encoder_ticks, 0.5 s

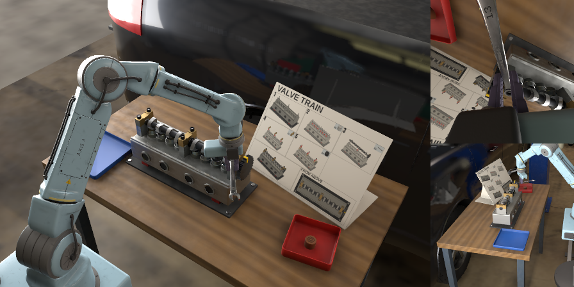R joints -11 35 -45 98 8 63 86, 547 -191 191, 4 -10 -99, -57 82 -10, 12. Torso joints 493. Base. Camera -224 -666 1030, 63 44 -64, 57 -82 0
1927,2449,1535,3162,2144,2762,3021,12,493,0,0,2048

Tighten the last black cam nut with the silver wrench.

1803,2504,1381,3177,2195,2851,3405,0,493,0,0,2048
